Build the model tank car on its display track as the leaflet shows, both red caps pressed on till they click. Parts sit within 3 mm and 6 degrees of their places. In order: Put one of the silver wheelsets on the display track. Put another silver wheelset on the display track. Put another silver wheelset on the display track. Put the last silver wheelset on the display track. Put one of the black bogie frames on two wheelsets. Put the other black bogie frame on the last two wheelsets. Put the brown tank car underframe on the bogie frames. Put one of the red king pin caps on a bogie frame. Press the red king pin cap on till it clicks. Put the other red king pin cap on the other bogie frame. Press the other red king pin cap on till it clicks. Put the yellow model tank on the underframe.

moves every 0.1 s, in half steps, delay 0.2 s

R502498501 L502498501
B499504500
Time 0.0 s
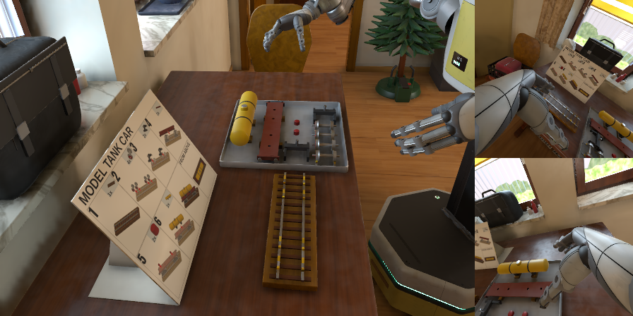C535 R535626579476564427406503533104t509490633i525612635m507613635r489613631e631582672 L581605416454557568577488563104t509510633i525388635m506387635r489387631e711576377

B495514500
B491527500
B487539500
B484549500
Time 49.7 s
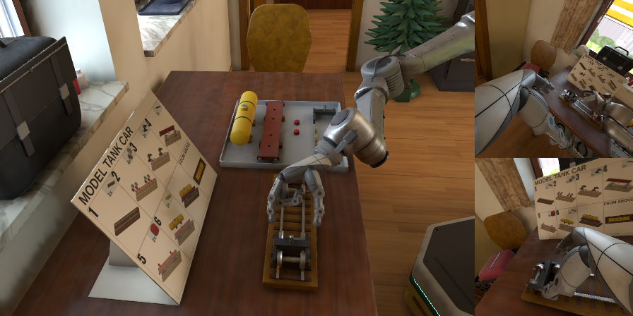C535 R522652405487566426402502520051t511505634i516597635m507547576r489543567e597627514 L607605370454557568577488562104t509510633i525388635m506387635r489387631e738576331

R534498607e501514611
R534500607e508512609
R534500607e513508607
R532500606e520504605
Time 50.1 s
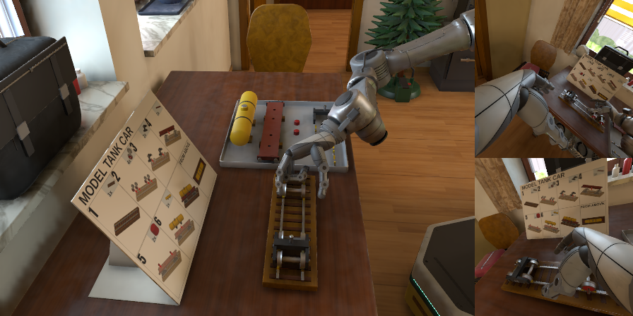C535 R529652428486566426402502520050t511505634i516597635m507547580r489543571e596632538 L607605370454557568577488562104t509510633i525388635m506387635r489387631e738576331

R534500607e524500604
R534500607e529494603
R534500607
R532498606
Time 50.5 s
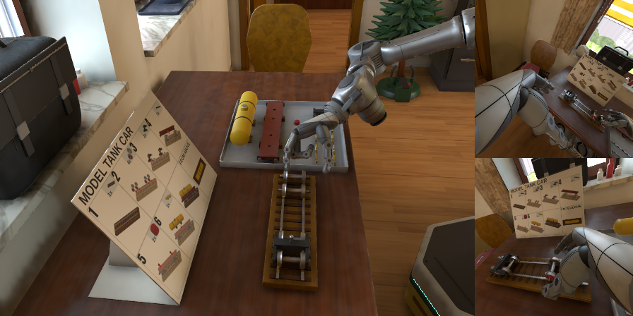C535 R536653450486566426402502520050t511505634i516597635m507547580r489543571e600633561 L607605370454557568577488562104t509510633i525388635m506387635r489387631e738576331

R532498606
R533498609e549472597
R533500609
R533500609
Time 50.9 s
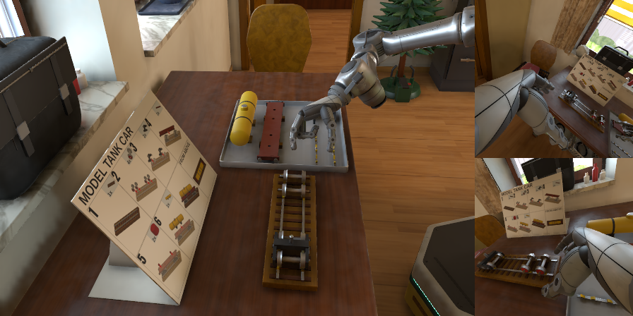C535 R542653472487566426402502520050t511505634i516597635m507547580r489543571e609632583 L607605370454557568577488562104t509510633i525388635m506387635r489387631e738576331

R534500607
R534500607
R532500606503500499500e570446576
R532500606e572434571
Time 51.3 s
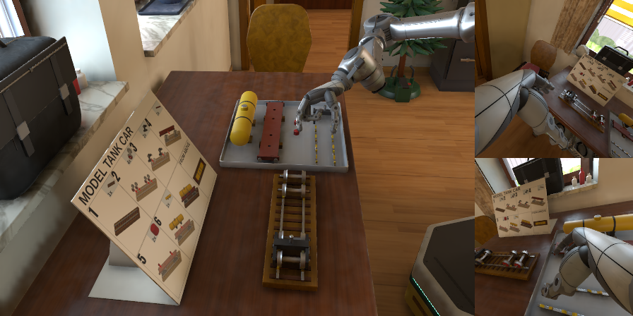C535 R550653498487566426402502519050t511505634i516597635m507547580r489543571e626623607 L607605370454557568577488562104t509510633i525388635m506387635r489387631e738576331

R532498606
R534498607
R534500605
R532504604
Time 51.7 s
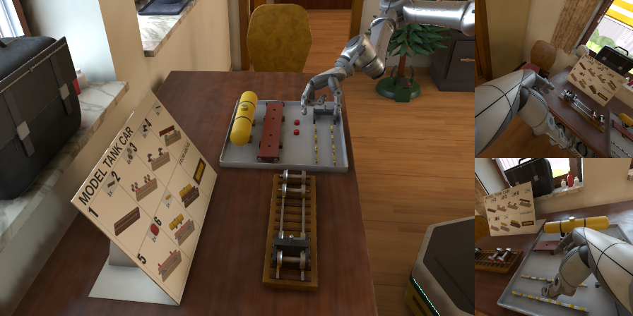C535 R557653521487567427402502520050t511505634i516597635m507547580r489543571e643609622 L607605370454557568577488562104t509510633i525388635m506387635r489387631e738576331

R531510602
R527526588
R522542570
R515540547
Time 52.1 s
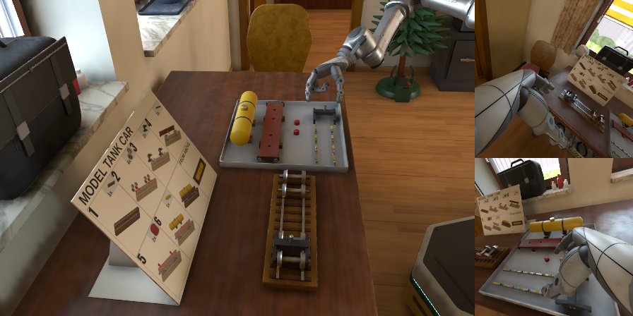C535 R563654540487567427402502520050t511505634i516597635m507547580r489543571e656599628 L607605370454557568577488562104t509510633i525388635m506387635r489387631e738576331

R509526524
R506512508
hold
hold
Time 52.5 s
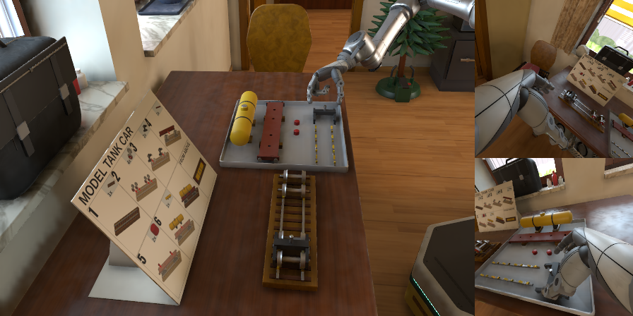C535 R565662548487567427402503519050t511505634i516597635m507547580r489543571e664601630 L607605370454557568577488563104t509510633i525388635m506387635r489387631e738576331

hold
hold
hold
R501498498
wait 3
R503506499
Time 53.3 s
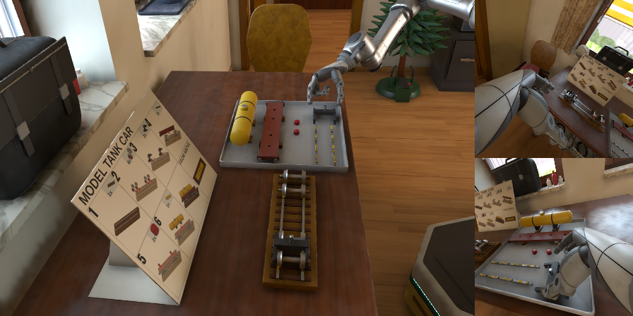C535 R565662548487567427402503520050t511505634i516597635m507547580r489543571e664601630 L607605370454557568577488563104t509510633i525388635m506387635r489387631e737576331

R502514494
R502522494
R502526494t500501500i500498500
R502524494t501504500i500494500
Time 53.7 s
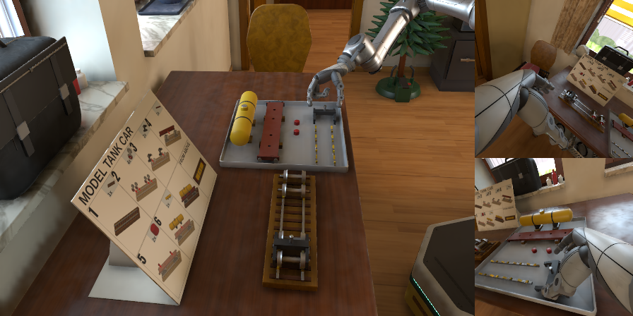C535 R565664547487567427402503520050t511505634i516597635m507547580r489543571e663603630 L607605370454557568577488563104t509510633i525388635m506387635r489387631e738576331

R501518496t501508500i500491500
R501510498t502510500i500490500
R502506501t500504500i500495500
Rt500512500i501487500m500500498r500500498
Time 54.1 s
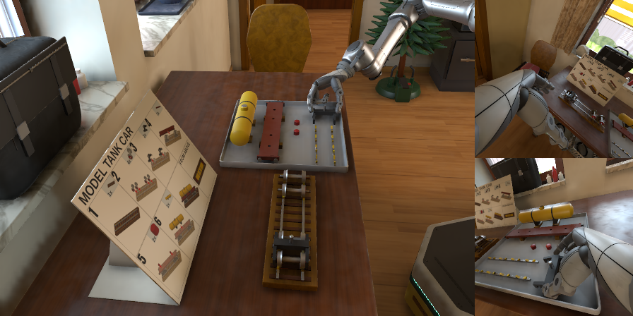C535 R565669546487567427402503519045t512508634i516592635m507547580r489543571e663609629 L607605370454557568577488563104t509510633i525388635m506387635r489387631e737576331

Rt501520499i502479499m500500496r500500497
Rt501522498i501477498r500500497
Rt501523498m500500497r500500497
Rt501523498m500500497r500500497
R502498501t501522498m500500497r500500497
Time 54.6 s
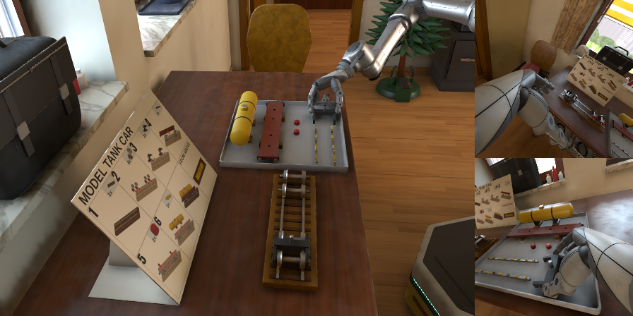C535 R565669546487567427402502520044t512509634i517591636m507547576r489543568e663610629 L607605370454557568577488563104t509510633i525388635m506387635r489387631e737576331

R502492501t501522498m500500497r500501497
R502476501t501522498m500500497r500501497
R501456498t501523498m500500497r500501497
R499442489t501523498m500501497
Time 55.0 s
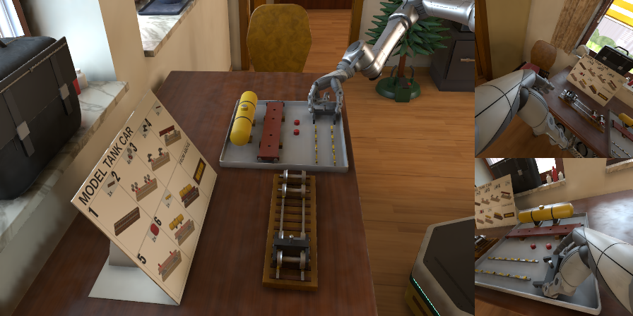C535 R565668546487567427402503520044t512509634i516591636m507547572r489544564e663607630 L607605370454557568577488563104t509510633i525388635m506387635r489387631e737576331

R494434477t501523498r500501498e480440496
R485438455t501523498m500501498
R474450435t501523498m500501499r500502499
R469468417t501523498
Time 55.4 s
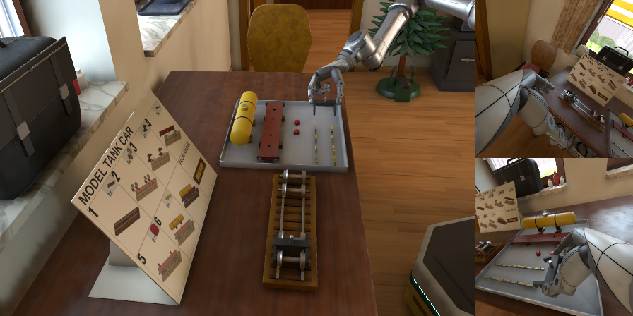C535 R564658544487567427402503520044t512509634i516591636m507548569r489545561e661599629 L607605370454557568577488563104t509510633i525388635m506387635r489387631e738576331

R466482408t501523498
R463492403t501523498
R463496403t501523498
R465496403t501523498e417560443
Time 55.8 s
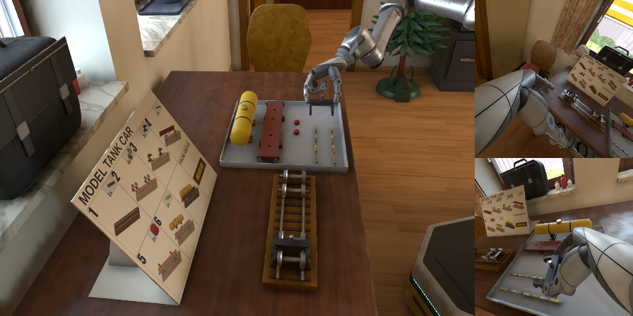C535 R557650525488567427402503519045t512509634i516591636m507549568r489547560e643607622 L607605370454557568577488563104t509510633i525388635m506387635r489387631e737576331

R465496403t501523498e418552435
R463496403t501523498e421550429
R463498403t501523498e425546424
R463498403t501523498e429538419
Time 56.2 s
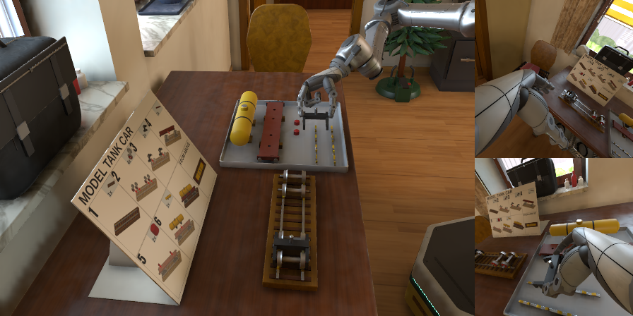C535 R549650506488567427402503519045t512509634i516591636m507549568r489547560e630616612 L607605370454557568577488563104t509510633i525388635m506387635r489387631e738576331

R463498403t500522498e432534414
R463496405t500523498e439530412
R463498405t500523498e444526409
R463498405t500523498e449520407
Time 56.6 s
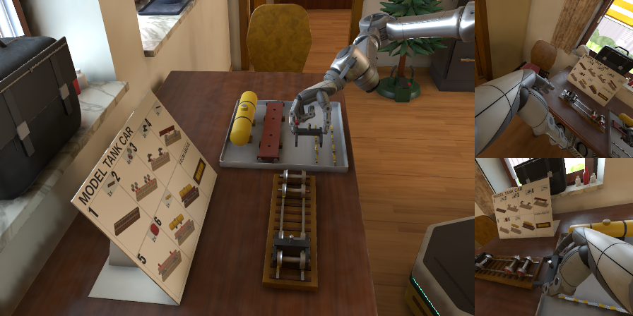C535 R541650485488567427402503519045t512509634i516591636m507549568r489547560e614624595 L607605370454557568577488563104t509510633i525388635m506387635r489387631e738576331

R464498407t500523498e454514406
R466496414t500523498e461510410
R469498423t500523498e471510420
R477502445t500523498e482512438
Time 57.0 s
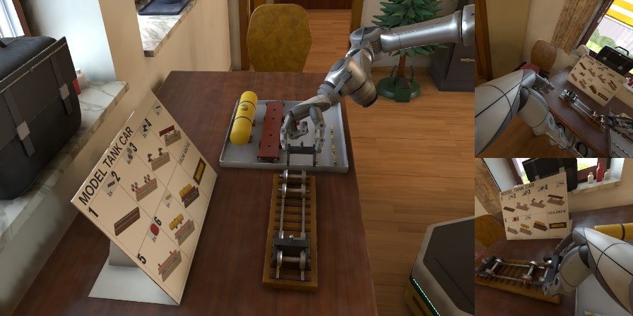C535 R533650463488567427402503519045t512509634i516591636m507549568r489547560e603627575 L607605370454557568577488563104t509510633i525388635m506387635r489387631e738576331

R485506468t500523498e492512460
R493514489t500523498e500514481
R498518499t500523498e502512492
Rt500523498
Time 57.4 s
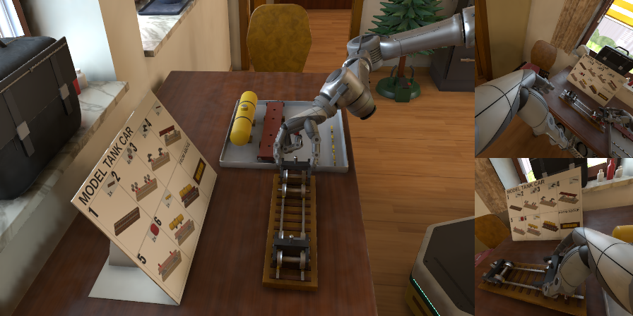C535 R528651450488567427402503519045t512509634i516591636m507549568r489547560e598629562 L607605370454557568577488563104t509510633i525388635m506387635r489387631e738576331

R501504503t500523498
Rt500523498
Rt500523498
Rt500523498
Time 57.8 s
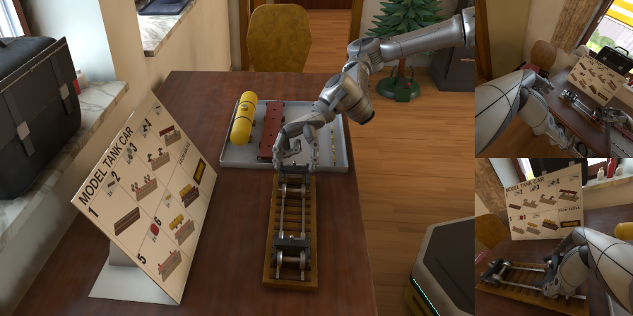C535 R527654450487567427402503520045t512509634i516591636m507549568r489547560e599630561 L607605370454557568577488563104t509510633i525388635m506387635r489387631e738576331

Rt500523498
Rt500523498
R501496504t499523498
Rt499523498
Rt499523498
Rt499523498
Rt499523498
R503500503t499523498
R505502504499500502500t499523498
R503504503t499523498
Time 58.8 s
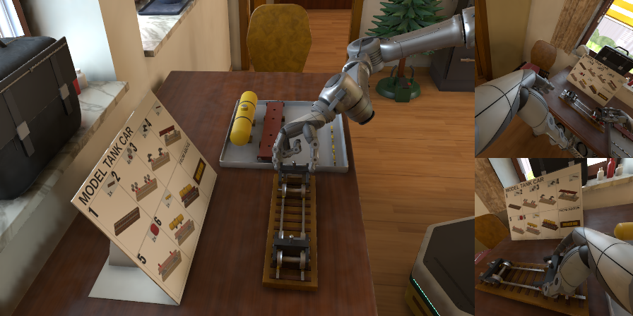C535 R527654450487567427402503520045t512509634i516591636m507549568r489547560e599630561 L607605370454557568577488563104t509510633i525388635m506387635r489387631e738576331

R502506501t499523498
R502508501t499523498
R501508503t499523498
R501508503t499523498
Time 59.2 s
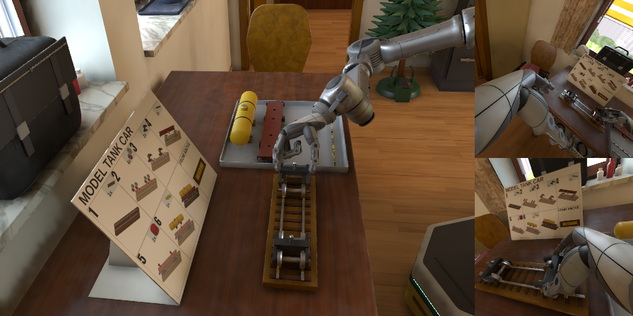C535 R528655450487567427402502520045t512509634i516591636m507549568r489547560e599632561 L607605370454557568577488563104t509510633i525388635m506387635r489387631e738576331

R501508503t499523498
R501508503t499523498
R501508503t499523498
R503508503t499523498
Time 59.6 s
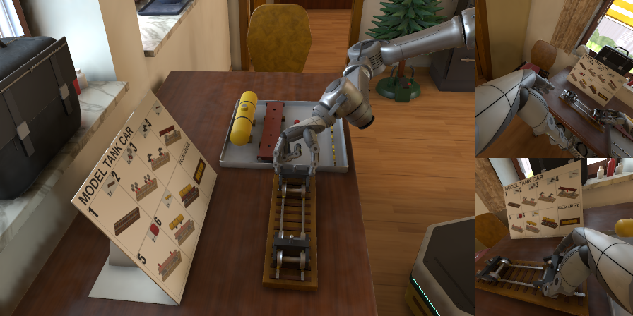C535 R528657450487567427402502520045t512509634i516591636m507549568r489547560e600633561 L607605370454557568577488563104t509510633i525388635m506387635r489387631e738576331

R503508503t499523498
R502508501t499523498
R500508500t499523498
R501506503t499523498
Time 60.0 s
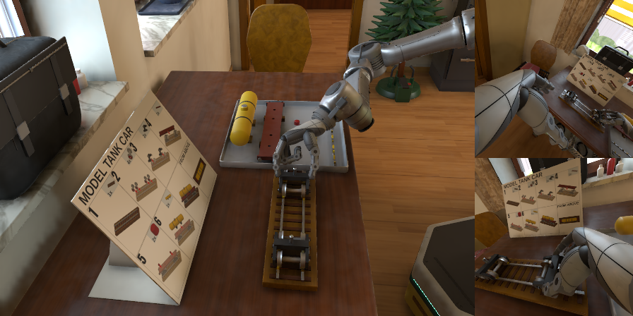C535 R528659450487567427402502520045t512509634i516591636m507549568r489547560e601634561 L607605370454557568577488563104t509510633i525388635m506387635r489387631e738576331

Rt499523497
Rt498522497i502477497
Rt498522498
Rt498522498
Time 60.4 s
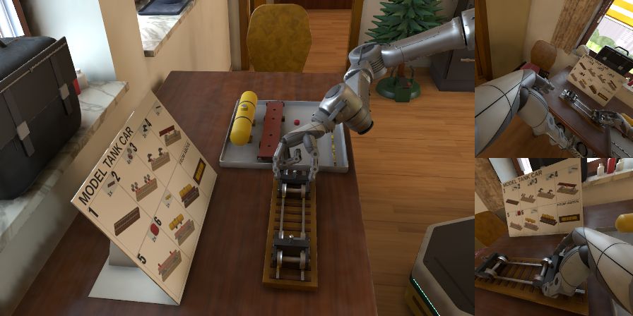C535 R528661450487567427402502520045t512509634i516591636m507549568r489547560e601635561 L607605370454557568577488563104t509510633i525388635m506387635r489387631e738576331

Rt499512500i501489500
R501498503497498501500t500501500i500501500
Rt500500499
R501498503500500500500t500499500i500501500
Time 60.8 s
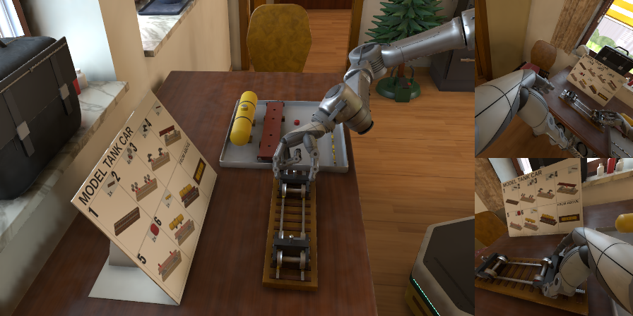C535 R528661450487566426402502519046t512508634i517592636m507549568r489547560e601636561 L607605370454557568577488563104t509510633i525388635m506387635r489387631e738576331

R502492501
R502482501t500499500i500501500
R500474506t500509500i500492500m500498511r500497510
R501472511t501517499i501484499m500498508r500497508
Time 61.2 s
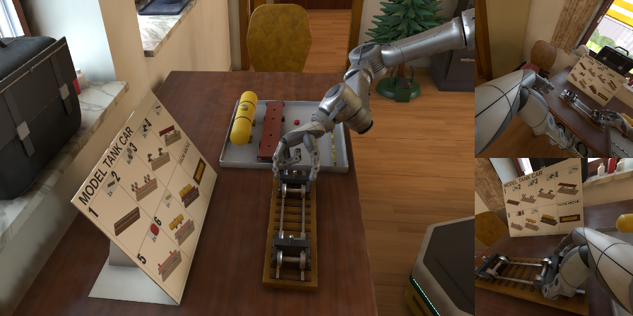C535 R528660450487566426402502519048t511506634i516593636m507549568r489547560e601635561 L607605370454557568577488563104t509510633i525388635m506387635r489387631e738576331

R500478527503500499500t501524498i501477497m500500503r500499502e496474520
R497486551506500500500t500498500i500504500m500501505r500499504e501470538
R493494577509500499500i499512501m500500505e508468555
R493498596511500497500e515468565
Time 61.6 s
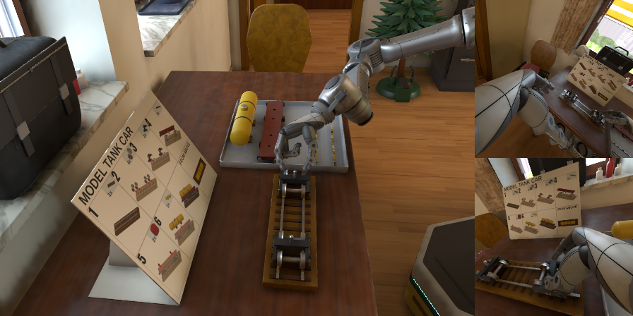C535 R527655456487568428402501519021t514524633i517576634m507547576r489544567e600630566 L607605370454557568577488562104t509510633i525388635m506387635r489387631e738576331

R492496606513500498500e520460571
R491496610513500498500e520454569
R489498610513500498500e523454566
R490498608513498498500e527454563
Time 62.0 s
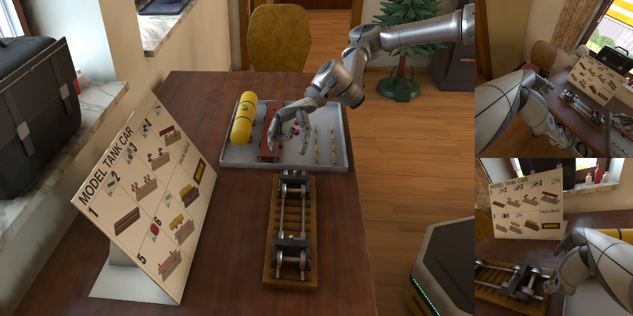C535 R525655475487574434402501520039t512513634i516589635m507547580r489543571e603625577 L607605370454557568577488562104t509510633i525388635m506387635r489387631e738576331

R491496610513498498500
R491496610513500498500
R491498608513500498500
R490502608513500498500
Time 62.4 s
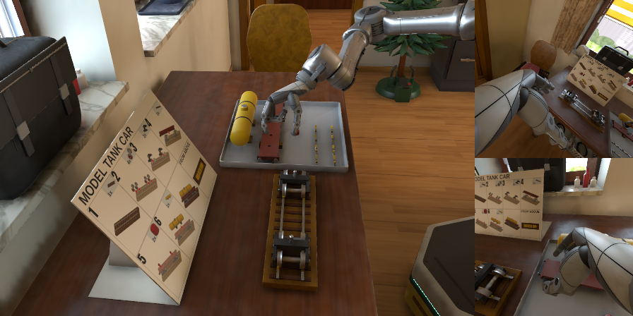C535 R523655498489580441402500519039t512512634i516589635m507547580r489543571e609615592 L607605370454557568577488563104t509510633i525388635m506387635r489387631e738576331

R492514600513500498500e527464536
R493532584511500497500
R494538561
R497532537504502499500
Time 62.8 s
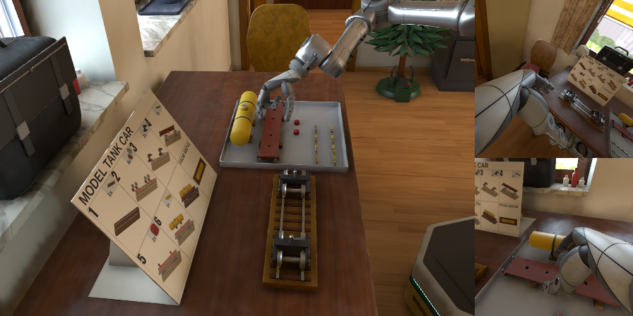C535 R521658520490585448402500519039t512512634i516589635m507547580r489543571e616607602 L607605370454557568577488563104t509510633i525388635m506387635r489387631e738576331

R501518517
hold
hold
hold
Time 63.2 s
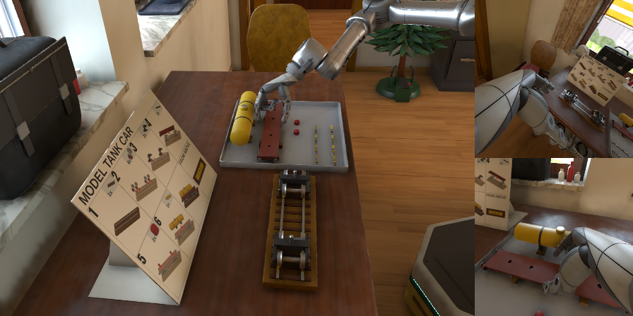C535 R520664527490587451402500520039t512512634i516589635m507547580r489543571e619608604 L607605370454557568577488563104t509510633i525388635m506387635r489387631e738576331

hold
hold
hold
R503498499
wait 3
R500506500
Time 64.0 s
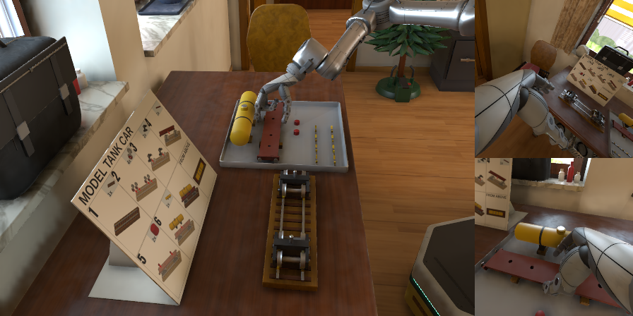C535 R520664527490587451402500520039t512512634i516589635m507547580r489543571e619608604 L607605370454557568577488563104t509510633i525388635m506387635r489387631e738576331

R501514498
R503520499
R502522501t500502500i500498500
R502520501t501506500i500495500
R502514501t501509501i500492500
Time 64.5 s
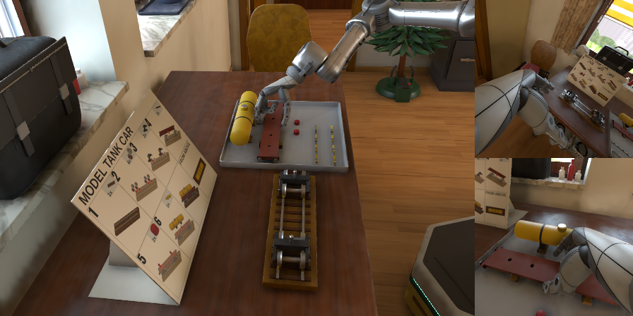C535 R520667526490587451402500520039t512512634i516589635m507547580r489543571e618610603 L607605370454557568577488563104t509510633i525388635m506387635r489387631e738576331

R502508501t502510501i500490500
R502504501t499498500i500499500
Rt500506499i501491499m500500498r500501499
Rt501515497i502483497m500500496r500500497
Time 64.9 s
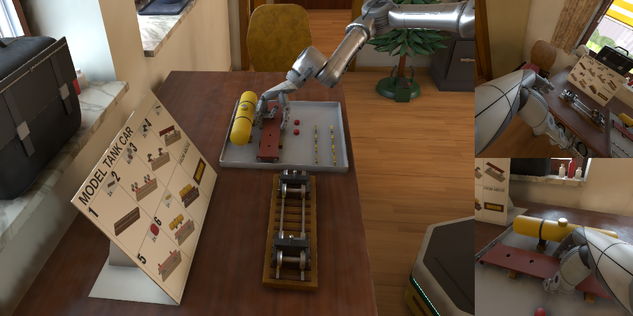C535 R520670527490587451402500520032t513517635i516583636m507547580r489543571e618612603 L607605370454557568577488563104t509510633i525388635m506387635r489387631e738576331

Rt501522496i502478495r500500497
Rt501521496m500500497r500500497
Rt501524496i502476495m500500497r500500497
R502496501t502524495m500500497r500500497
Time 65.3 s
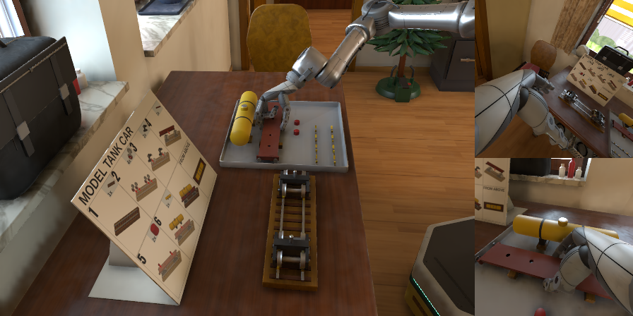C535 R520670527490587451402500520031t513518634i517582635m507547577r489543569e618613603 L607605370454557568577488563104t509510633i525388635m506387635r489387631e738576331

R502490501t502524495m500500497r500500497
R502476501t502524495m500500497r500501497
R501458498t501523495m500500497r500501497
R502440486t501523495m500500497r500501497
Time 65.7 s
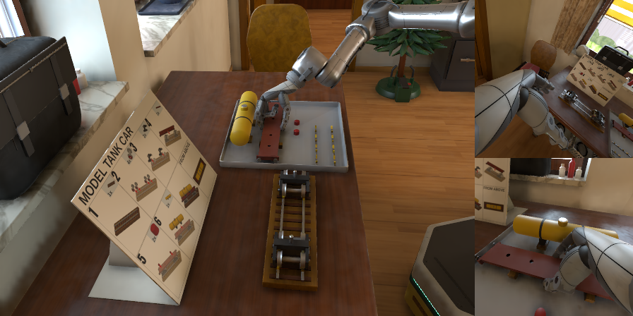C535 R520670526490587451402500520030t513518634i516582635m507547573r489543565e618612603 L607605370454557568577488563104t509510633i525388635m506387635r489387631e738576331

R503428470t501523495m500501497
R504430447t501523495r500501498e474466477
R505438424t501523495m500501499r500502499
R504454407t501523496m500501499
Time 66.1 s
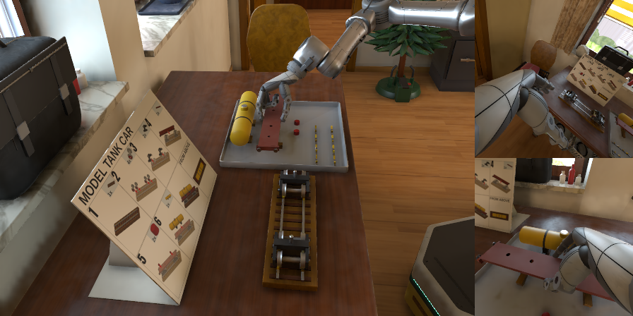C535 R520657522490586451402500520031t513518634i516582635m507548569r489545561e616605601 L607605370454557568577488563104t509510633i525388635m506387635r489387631e738576331

R505468397t501523496
R504484394t501524496
R505492395t501524495e455518429
R505496397t501524495e455514423
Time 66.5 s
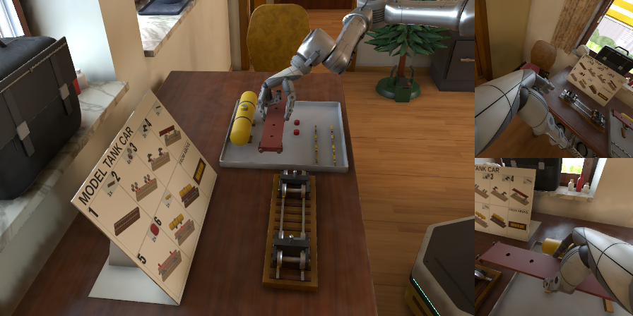C535 R521649505490587451402500520031t513517634i516581635m507549568r489547560e609605593 L607605370454557568577488563104t509510633i525388635m506387635r489387631e738576331

R505496397t501524495e458512420
R505498395t501524495e463516417
R505496397t501524495e466514414
R505498397t501524495e469510411
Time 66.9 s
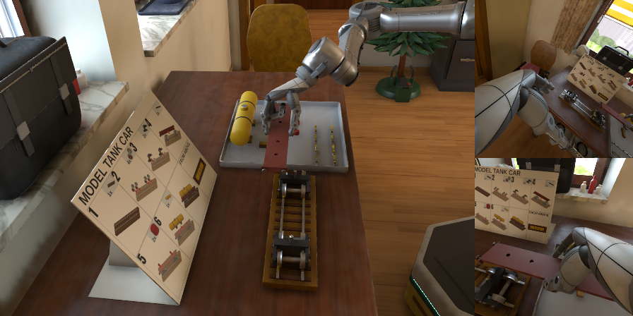C535 R521649482490587451402500520031t513517634i516581635m507549567r489547560e600608578 L607605370454557568577488563104t509510633i525388635m506387635r489387631e738576331

R505496397t500524495e474510408
R507496397t500524495e477506405
R506496399t500524495e482506402
R504496399t500524495e487504400
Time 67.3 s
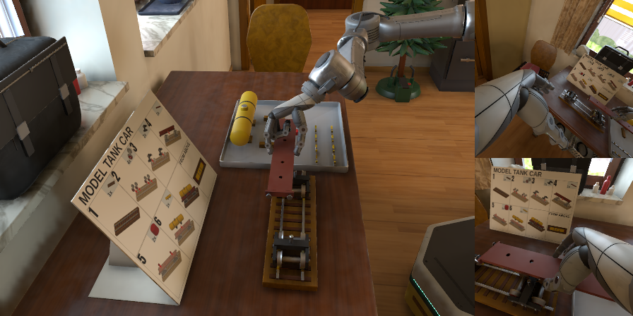C535 R522649459491587451402500520031t513517634i516581635m507549567r489547560e593610559 L607605370454557568577488563104t509510633i525388635m506387635r489387631e738576331

R504496399t500524495e494502400
R506496408t500524495e498500405
R506498420t500524495e502502413
R503500442t500524495e506506435
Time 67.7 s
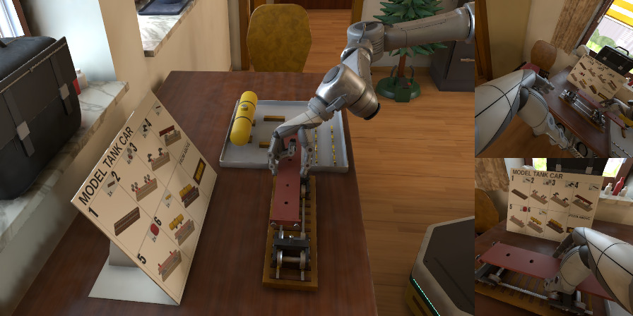C535 R523649436491587451402500520031t513517634i516581635m507549567r489547560e590611538 L607605370454557568577488563104t509510633i525388635m506387635r489387631e738576331

R502506467t500524495e505506458
R502510488t500524495e504508480
R502514501t500524495e502510492
R501510503t500524495
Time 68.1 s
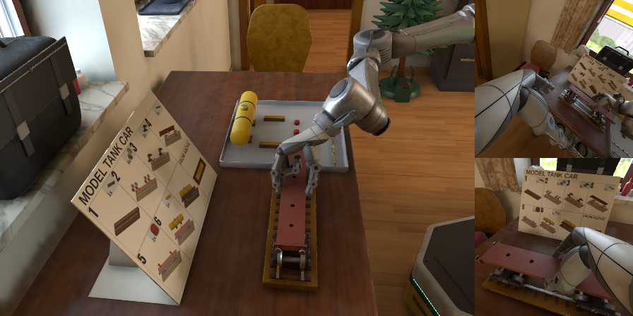C535 R523650422490587451402500520031t513517634i516581635m507549567r489547560e591611524 L607605370454557568577488563104t509510633i525388635m506387635r489387631e738576331

Rt500524495
Rt500524495
Rt500524495
Rt500524495
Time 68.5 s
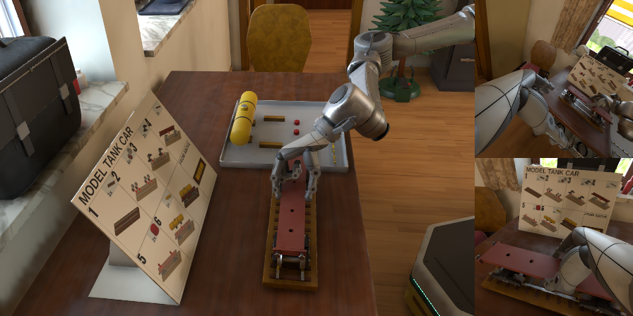C535 R523652422490587451402500520031t513517634i516581635m507549567r489547560e591612523 L607605370454557568577488563104t509510633i525388635m506387635r489387631e738576331

Rt500524495
R503498505t500524495
Rt499524495
R503496505t499524495
Rt499524495
Rt499524495
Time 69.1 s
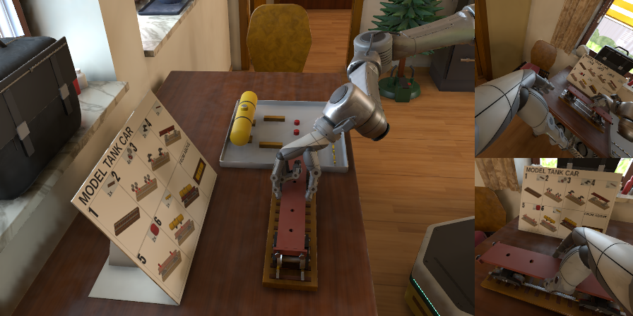C535 R523652422490587451402500520031t513517634i516581635m507549567r489547560e591613524 L607605370454557568577488563104t509510633i525388635m506387635r489387631e738576331

Rt499524495
R501498503t499524495
R501500503502500501500t499524495
R502502501t499524495
R502504501t499524495
R503506503t499524495
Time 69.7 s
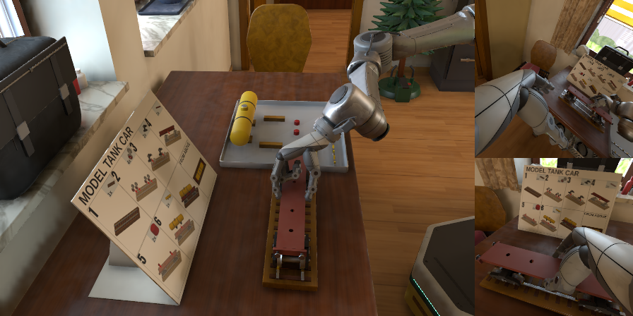C535 R523653422490587452402500520031t513517634i516581635m507549567r489547560e591613523 L607605370454557568577488563104t509510633i525388635m506387635r489387631e738576331

R503508503t499524495
R501508503t499524495
R501506503t499524495
R501506503t499524495
